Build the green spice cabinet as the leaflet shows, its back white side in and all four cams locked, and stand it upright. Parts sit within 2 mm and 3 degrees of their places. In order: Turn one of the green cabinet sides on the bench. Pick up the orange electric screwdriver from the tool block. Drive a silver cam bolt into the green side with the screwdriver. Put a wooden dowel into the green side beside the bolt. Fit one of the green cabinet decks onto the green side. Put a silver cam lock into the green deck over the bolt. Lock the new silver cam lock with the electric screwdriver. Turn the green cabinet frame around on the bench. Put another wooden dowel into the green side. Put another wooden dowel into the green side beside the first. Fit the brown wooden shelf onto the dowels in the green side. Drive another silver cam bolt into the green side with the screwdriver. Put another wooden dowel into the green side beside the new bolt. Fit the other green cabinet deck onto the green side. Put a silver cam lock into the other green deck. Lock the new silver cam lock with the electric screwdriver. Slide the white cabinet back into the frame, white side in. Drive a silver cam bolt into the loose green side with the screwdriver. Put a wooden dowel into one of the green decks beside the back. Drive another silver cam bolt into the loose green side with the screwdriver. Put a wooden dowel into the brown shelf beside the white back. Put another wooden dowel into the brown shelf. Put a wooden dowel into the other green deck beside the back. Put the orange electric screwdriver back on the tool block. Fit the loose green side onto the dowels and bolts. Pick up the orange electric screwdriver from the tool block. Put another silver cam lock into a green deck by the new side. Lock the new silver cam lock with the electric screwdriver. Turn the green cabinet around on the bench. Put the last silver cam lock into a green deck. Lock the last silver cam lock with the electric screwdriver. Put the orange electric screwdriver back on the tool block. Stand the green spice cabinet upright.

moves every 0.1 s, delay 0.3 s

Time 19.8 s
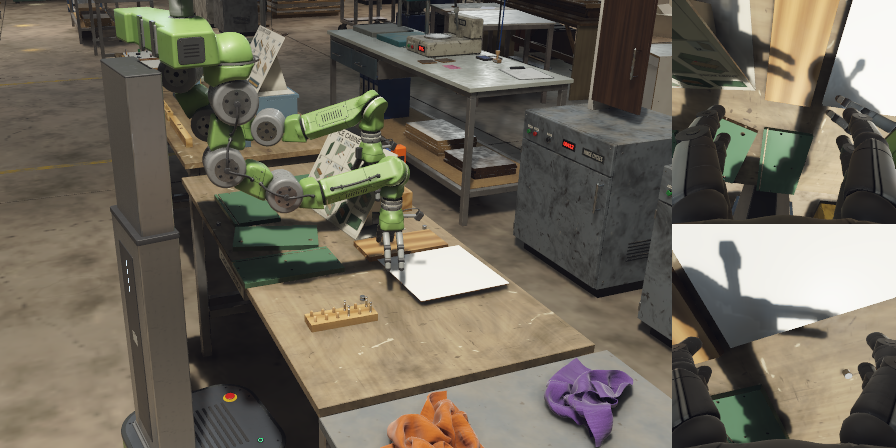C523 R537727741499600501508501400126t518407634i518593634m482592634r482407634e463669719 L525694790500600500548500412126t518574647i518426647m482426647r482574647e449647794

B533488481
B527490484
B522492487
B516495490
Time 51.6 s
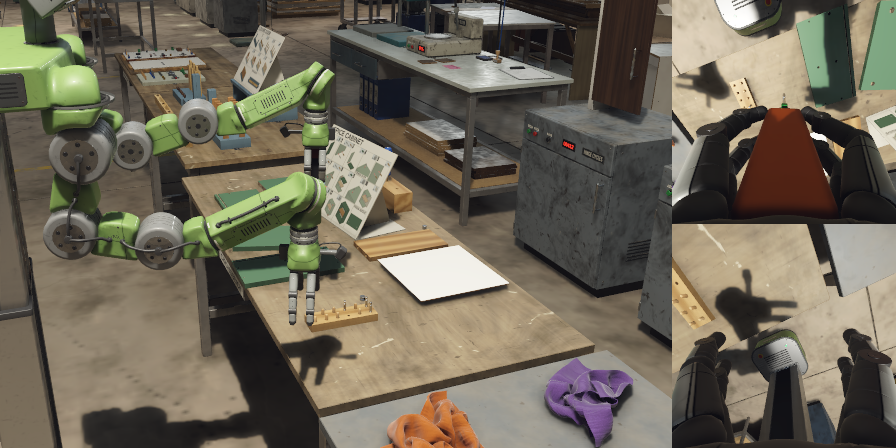C523 R478697621499600501494501400126t518427646i518574647m482574647r482426647e404656611 L481660722497600499498501600035t519526646i518475646m482475646r482526646e409619710

B494537500
B495528499
B497518500
hold
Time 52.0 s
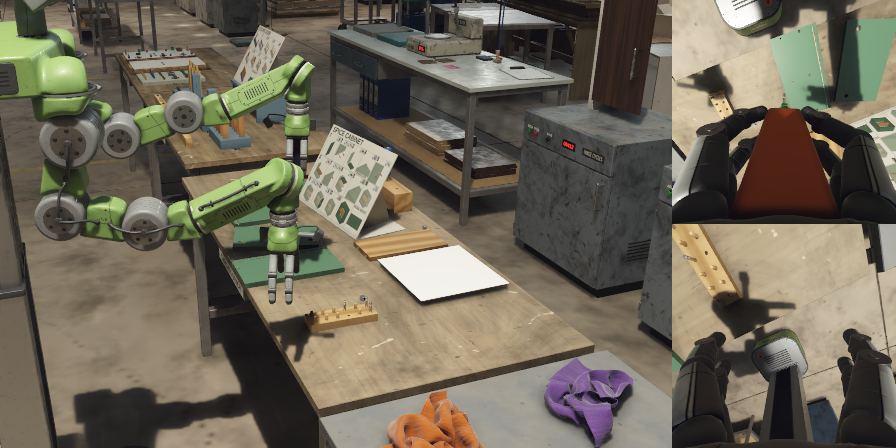C523 R466697643499600501494501400126t518427646i518574647m482574647r482426647e393656631 L469660743497600499498501600035t519526646i518475646m482475646r482526646e398619731

Lt499470487i501544476m501544475r501457476
Li501544476m501544475r501457476
Li501544476m501544475r501457476
Li501543476m501544475r501457476
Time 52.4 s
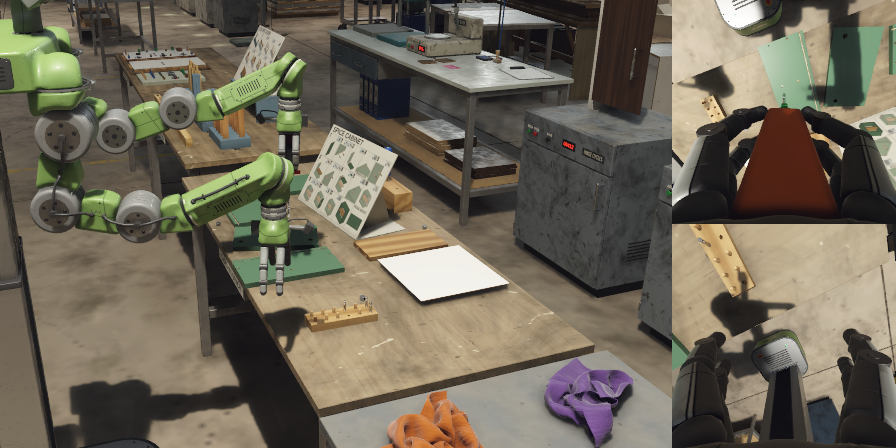C523 R461696651500600501494501400126t518427646i518574647m482574647r482426647e389656639 L464660751497600499498501600035t519526646i518475646m482475646r482526646e393619738

Li501543476m501544475r501457476
Li501543476m501544475r501457476
Li501543476m501544475r501457476
Li501543476m501544475r501457476
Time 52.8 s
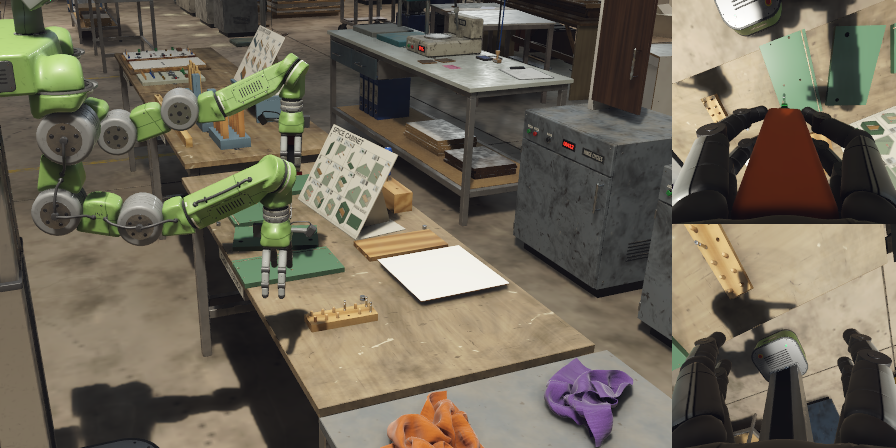C523 R462697649499600502494502400126t518427646i518574647m482574647r482426647e389656638 L466660749497600500498500600035t518526646i518475646m482475646r482525646e393619738

Li501543476m501544475r501457476
Li501543476m501544475r501457476
Li501543476m501544475r501457476
Li501543476m501544475r501457476
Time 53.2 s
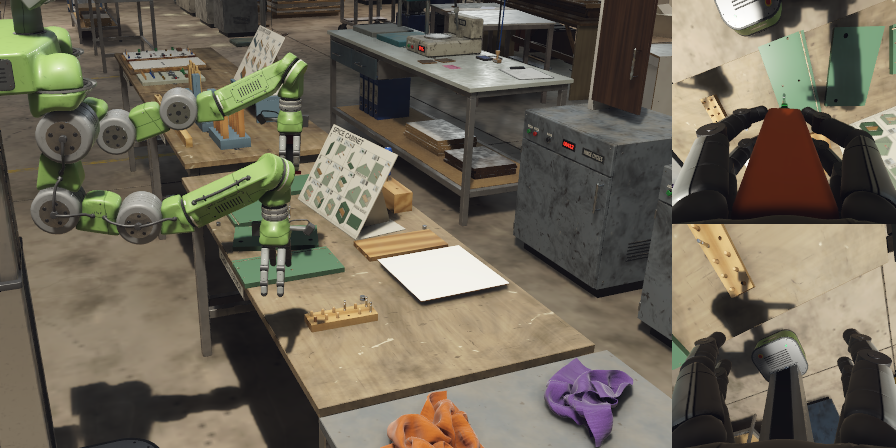C523 R462697650499600501494501400126t518427646i518574647m482574647r482426647e389656639 L465660750497600499498501600035t518526646i518475646m482475646r482525646e393619738

Li501543476m501544475r501457476
Li501543476m501544475r501457476
Li501543476m501544475r501457476
Li501543476m501544475r501457476
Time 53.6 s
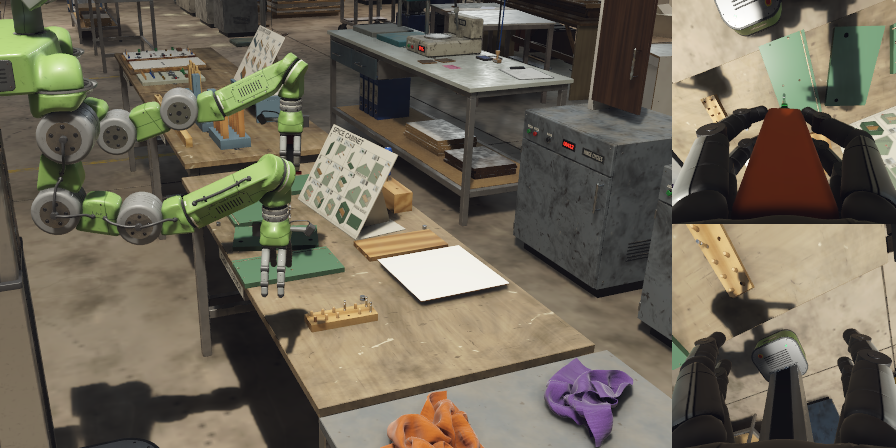C523 R462697649499600501494501400126t518427646i518574647m482574647r482426647e389656639 L465660750497600499498501600035t518526646i518475646m482475646r482525646e393619738

Rt500502500i500497500m500498500r500503500
R500502504500501500500t500507500i500492500m500492500r500508500
R502507508500503500500t500511500i500488500m500489500r500511500
R506515516500506500500t500511500i500489500m500489500r500511500
R509523524500508499500t500508500i500489500m500489500r500511500
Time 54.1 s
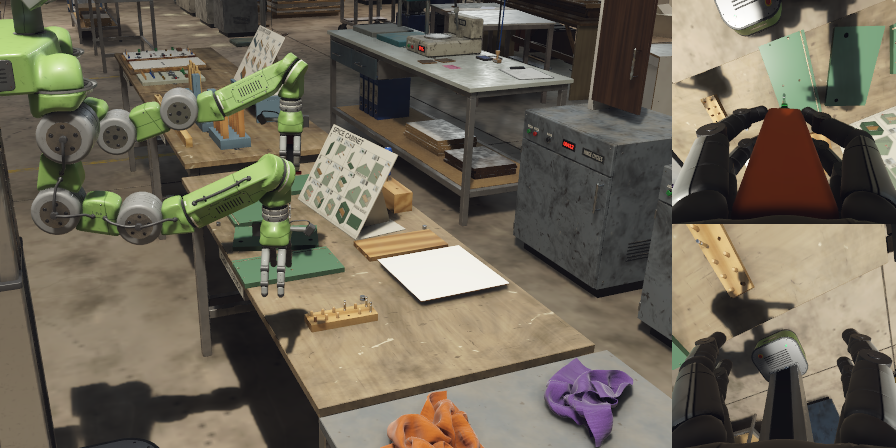C523 R462697650499600501494501400126t518428647i518572647m482573647r482428647e389656639 L465660750497600499498501600035t518526646i518475646m482475646r482525646e393619738

R512529529499510499500t500506500i500489500m500489500r500511500
R514533533499512499500t500505500i500489500m500489500r500511500
R515534535500512499500t500505500i500489500m500489500r500511500
R514534535501512499500t500507500i500489496m500489497r500511497
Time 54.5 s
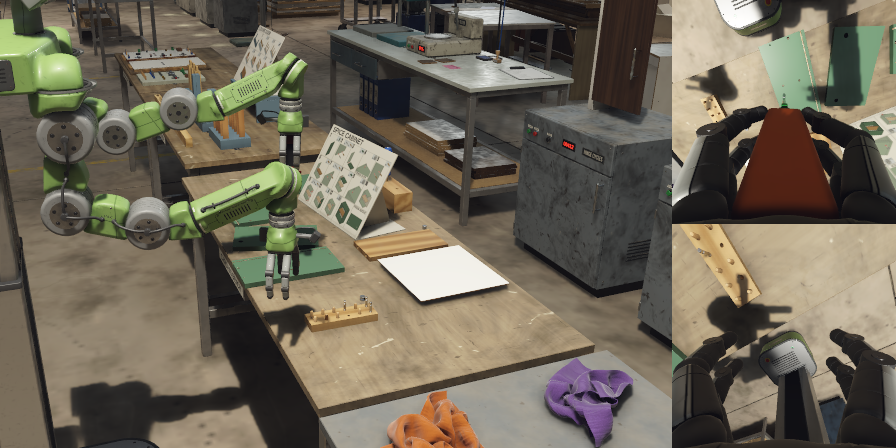C523 R466705658499600501484501401101t518441647i518558647m482558647r482442647e392660641 L465660750497600499498500600035t518526646i518475646m482475646r482525646e393619738

R513531532500512499500t500508500i500489492m500489493r500511493
R511527528500510498500t500509500i500488486m500488487r500512487
R508519520501507498500t500509496i500488487m500488486r500512486
R504511512501505499500t500509493i500489492m500489491r500511491
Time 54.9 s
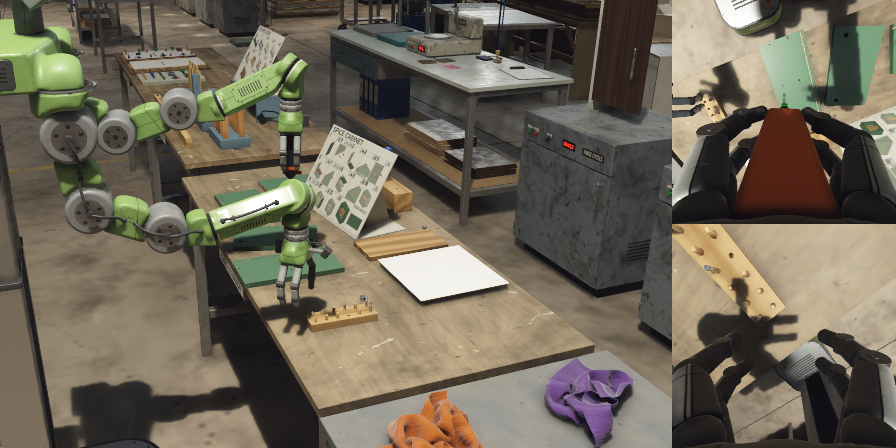C523 R473721673499600500466499406079t518448647i518543645m482544646r482456646e399665648 L465660750497600499498500600035t518526646i518475646m482475646r482525646e393619738

R501505506t500508490i500489497m500490496r500510496
Rt500511487i500490499m500491499r500509499
Rt500510490i500494499m500492499r500508499
Rt500509495i500494500
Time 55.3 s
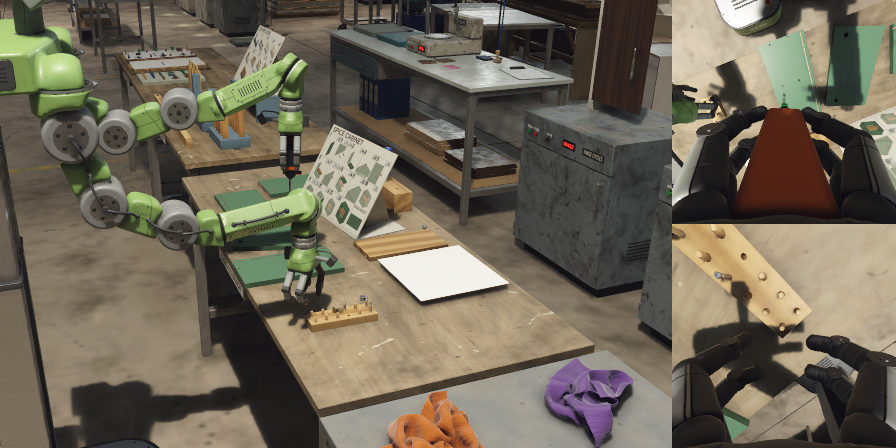C523 R476729680499600500457499410052t518461642i518529631m482529631r482471631e404665652 L465660750497600499498501600035t518526646i518475646m482475646r482525646e393619738

Rt500506499i500495500m500495500r500505500
Rt500505500m500496500r500504500
Rt500506500
Rt500507500
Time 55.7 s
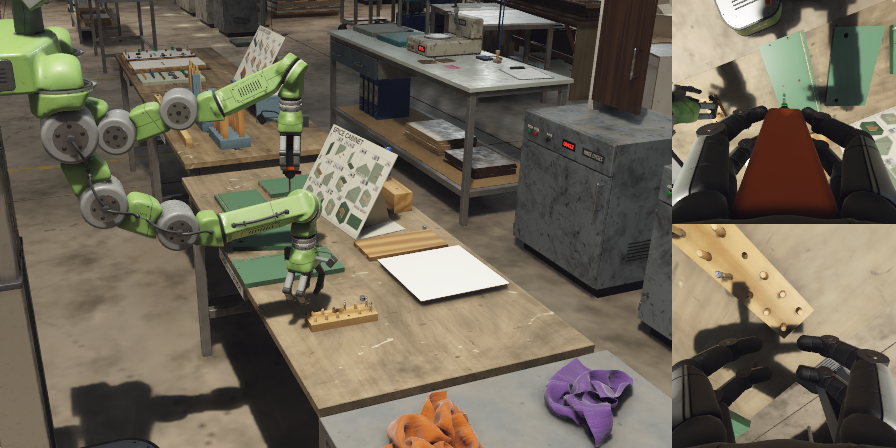C523 R476729681500600500457500410032t518473631i518520631m482520631r482480631e404666653 L465660750497600499498501600035t518526646i518475646m482475646r482525646e393619738

hold
Rt500501499i500499499m500498499r500502499
Rt500502498i500494497m500494497r500506497
Rt500499500i500499500m500499500r500501500
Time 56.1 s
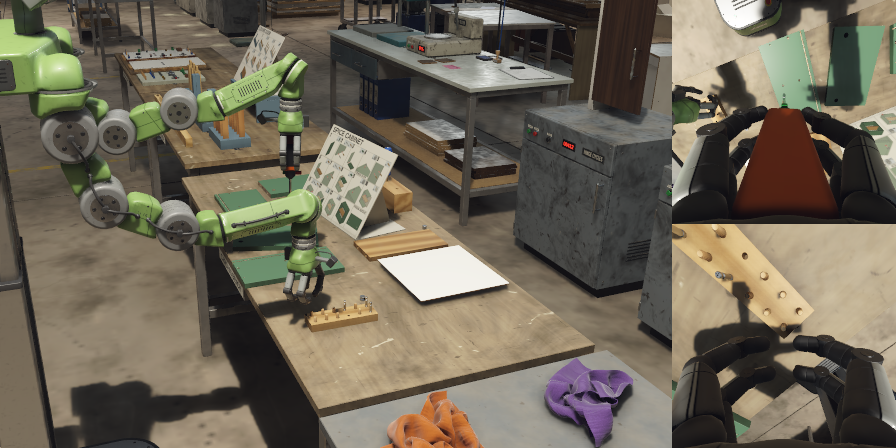C523 R477729681500600500457500410021t518480631i518517631m482517631r482483631e404666653 L465660750497600499498501600035t518526646i518475646m482475646r482525646e393619738

Rt500502501i500501501m500502501r500498501
Re502505501
R499507499
R499516499i500501500
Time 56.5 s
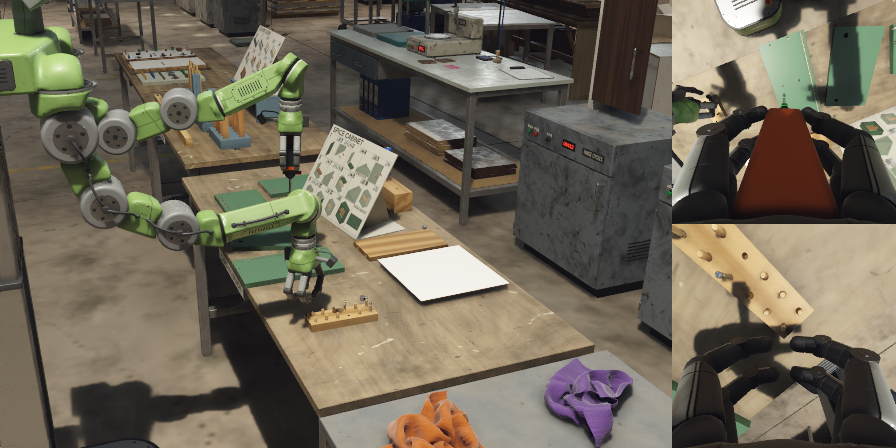C523 R477729681500600500457500410017t518481630i518514629m482514629r482486629e404666653 L465660750497600499498501600035t518526646i518475646m482475646r482525646e393619738

R499518499500500499500
R498518499
R499515500
R499511500
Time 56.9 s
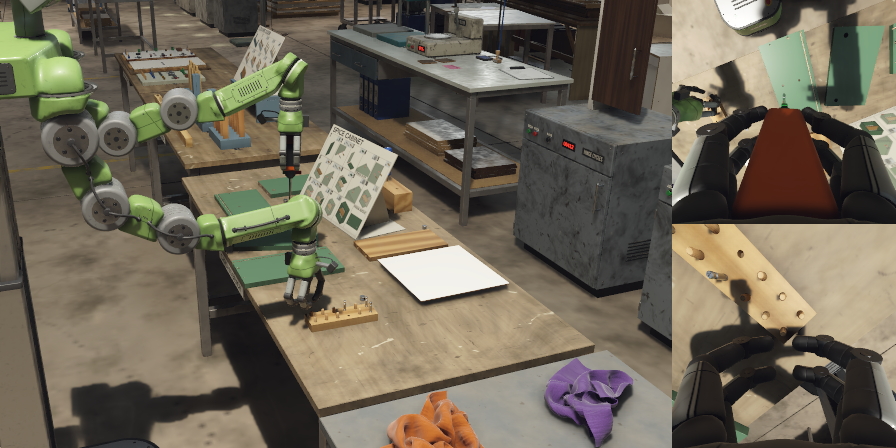C523 R477733680500600500457500410018t518483631i518516631m482517630r482483630e404668653 L465660750497600499498501600035t518526646i518475646m482475646r482525646e393620738

R498506500
hold
hold
hold
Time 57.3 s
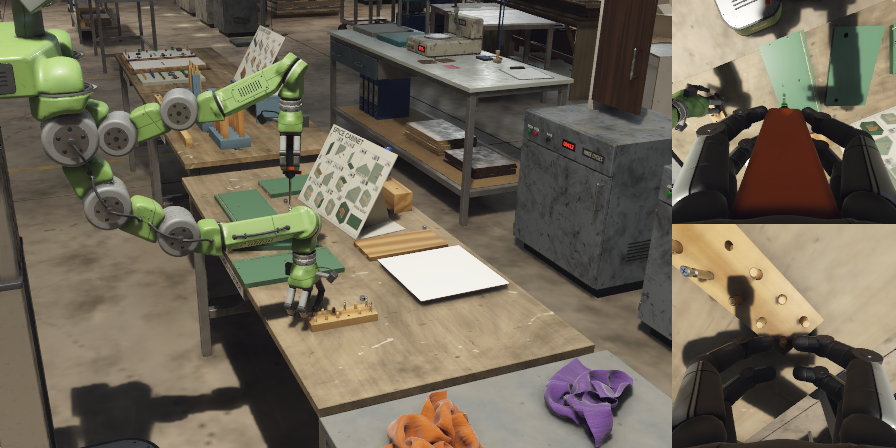C523 R477740680501600500457500410018t518483631i518517630m482517630r482483630e404669653 L465660750497600499498501600035t518526646i518475646m482475646r482525646e393620738

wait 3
Rt500505500i500495500m500495500r500505500
hold
Rt500505500i500495500m500495500r500505500
Rt500504500i500495500m500495500r500505500
Rt500503500i500495500m500495500r500505500
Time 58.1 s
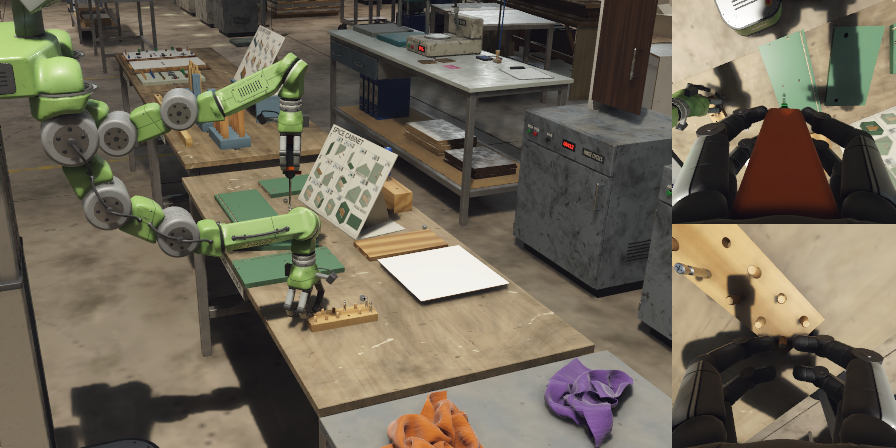C523 R477740680501600500457500410016t518484631i518516630m482516631r482484631e404670653 L465660750497600499498501600035t518526646i518475646m482475646r482525646e393620738

Rt500499500i500499500m500495500r500505500
Ri500501499m500495500r500505500
Rt500502498i500497498m500498499r500502499
Rt500506496i500491495m500494495r500506495
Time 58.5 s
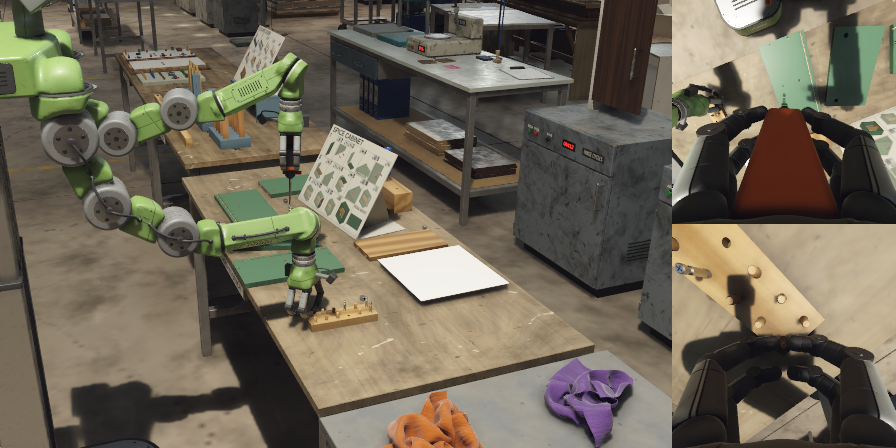C523 R477740680501600500457500410005t518489631i518510631m482510631r482490631e404670653 L465660750497600499498501600035t518526646i518475646m482475646r482525646e393620738

Rt500510495i500486493m500489492r500511492
Rt500510495i500485492m500488492r500512492
hold
hold
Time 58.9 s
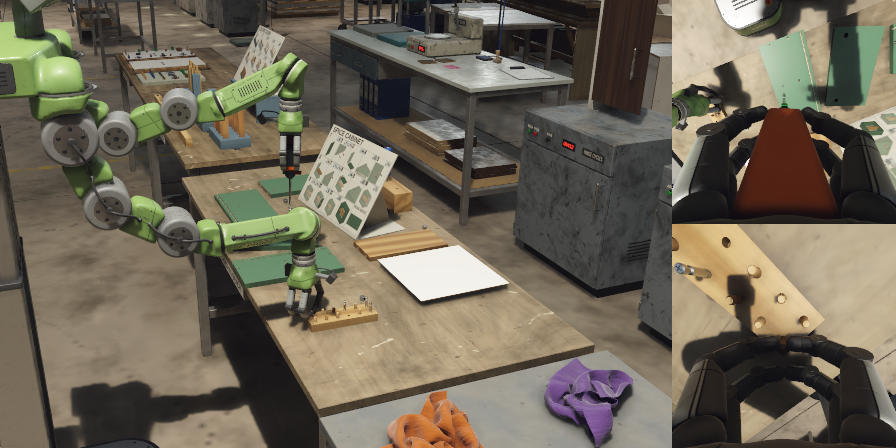C523 R477740680501600500457500410004t518489630i518510630m482506630r482494630e404670652 L465660750497600499498501600035t518526646i518475646m482475646r482525646e393620738

Ri500485491
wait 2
R499495499
R499489499
R499482500
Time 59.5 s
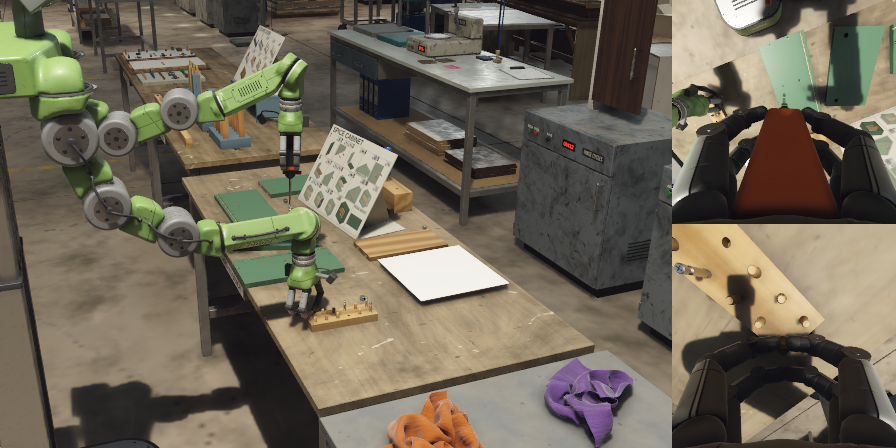C523 R477740680501600500457500410003t518490630i518509630m482506629r482494629e404670653 L465660750497600499498501600035t518526646i518475646m482475646r482525646e393620738

R499477500
R499475500
R498479500
R499487500
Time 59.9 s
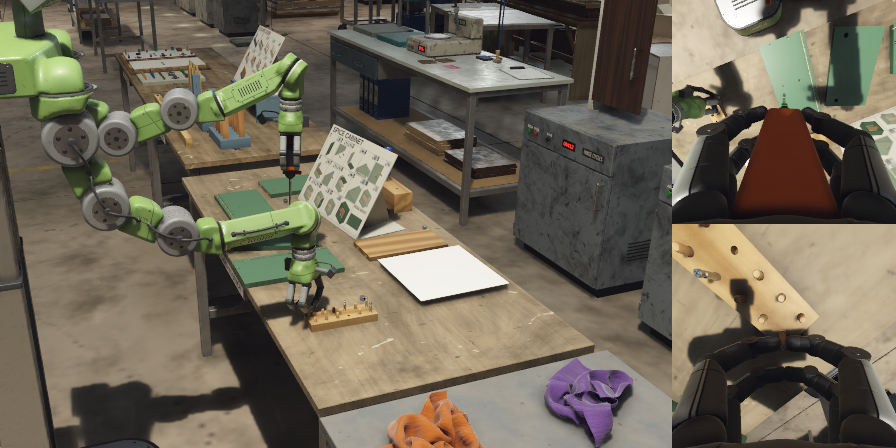C523 R477734680501600500457501410003t518490630i518509630m482506629r482494629e404669652 L465660750497600499498501600035t518526646i518475646m482475646r482525646e393620738

hold
hold
hold
R496497494500502500500
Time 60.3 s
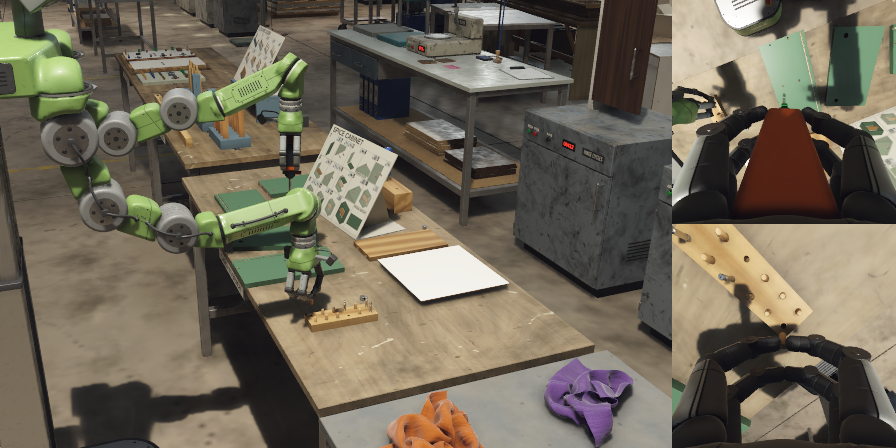C523 R477728680501600500457501410003t518490630i518509630m482506629r482494629e404667652 L465660750497600499498501600035t518526646i518475646m482475646r482525646e393620738

R494494486500505500500
R490491474500510500500
R487487463500514500500
R485485455499517501500
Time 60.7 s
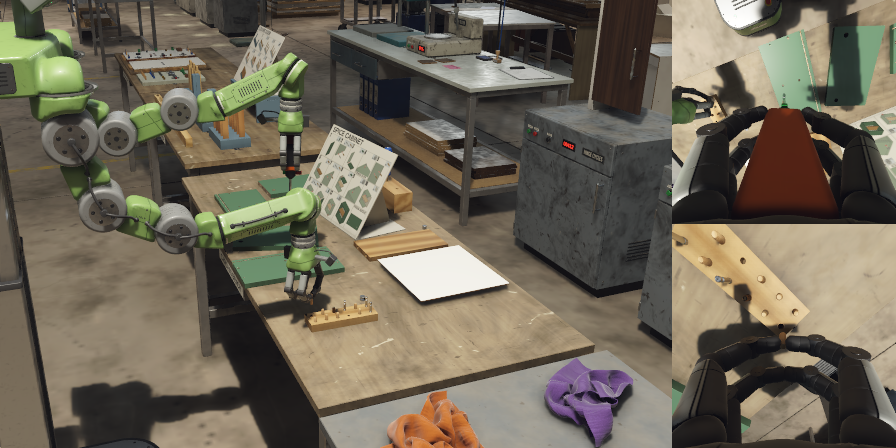C523 R476727678501600500455500411003t518490630i518509630m482506629r482494629e403667652 L465660750497600499498501600035t518526646i518475646m482475646r482525646e393620738

R485484451499518501500
R484484450500519501500
R483484450500519501500
R484483450499519501500
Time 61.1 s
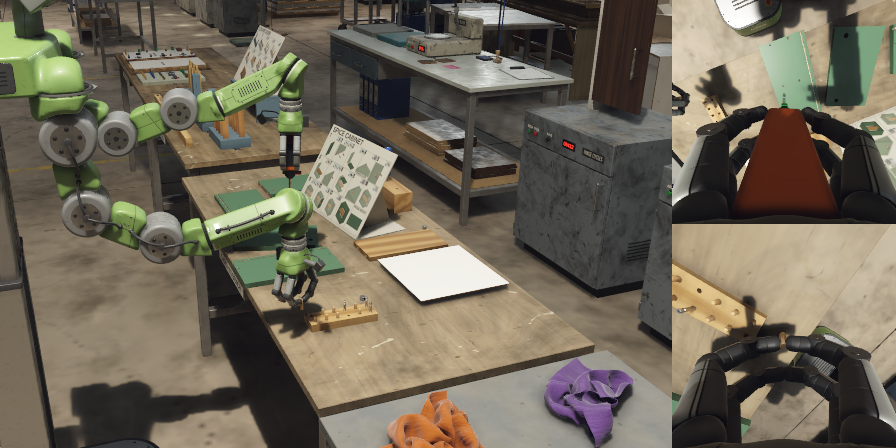C523 R471721662501600500437500423003t518490630i518509630m482506629r482494629e397670645 L465660750497600499498501600035t518526646i518475646m482475646r482525646e393620738

R484483450499519501500
R483483450499519501500
R483484450499519501500
R484484450500519501500
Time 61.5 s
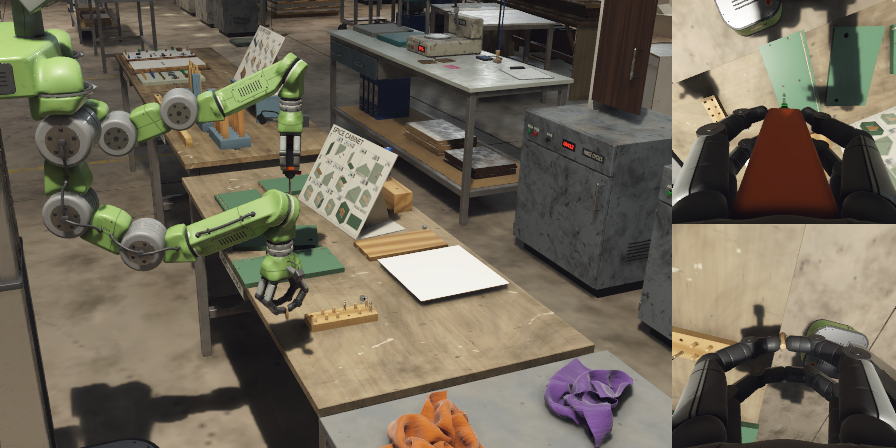C523 R464714640500600500417500444003t518490630i518509630m482506629r482494629e390670637 L465660750497600499498501600035t518526646i518475646m482475646r482525646e393620738

R484483450500518501500
R485484453499517501500
R486486459499515501500
R489490471499511501500
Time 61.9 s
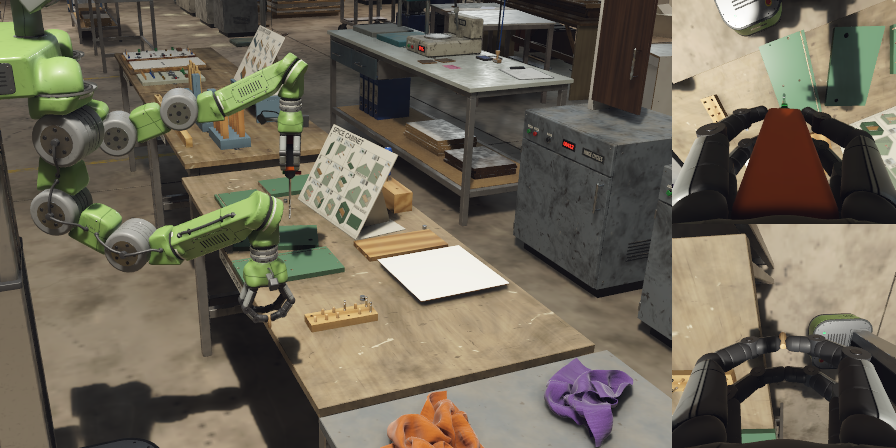C523 R457707618500600501405500470003t518490630i518509630m482506629r482494629e385668630 L465660750497600499498501600035t518526646i518475646m482475646r482525646e393620738

R493494482499507500500
R496496492499504500500
hold
hold
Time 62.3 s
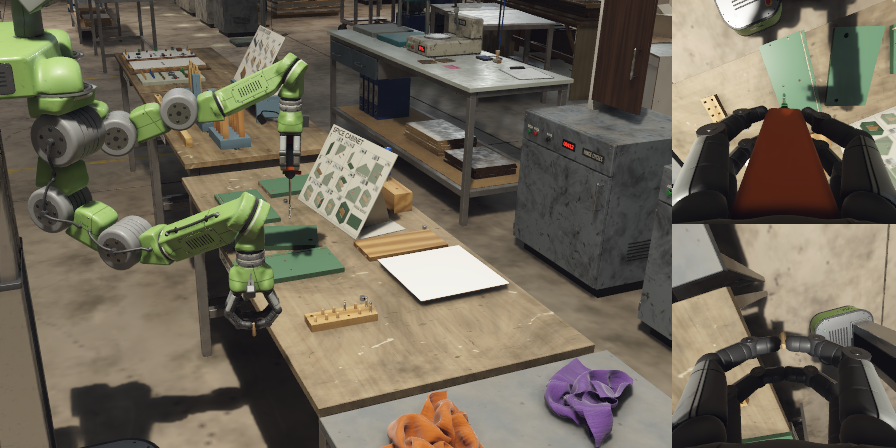C523 R452703602499600500401499489003t518490630i518509630m482506629r482494629e383664626 L465660750497600499498501600035t518526646i518475646m482475646r482525646e393620738

hold
B500501500
B502506500
B506516500
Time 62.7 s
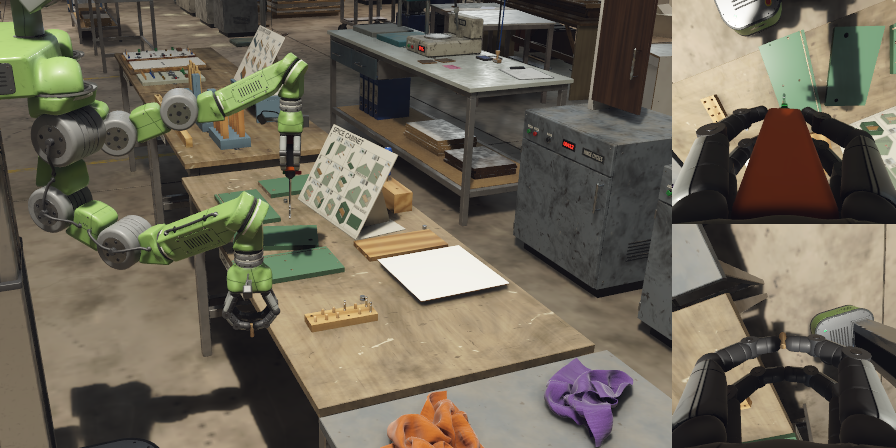C523 R452702601499600500400499491003t518490630i518509630m482506629r482494629e383664625 L465660750497600499498501600035t518526646i518475646m482475646r482525646e393620738

B510528500
B514539501
B517548501
B519555501
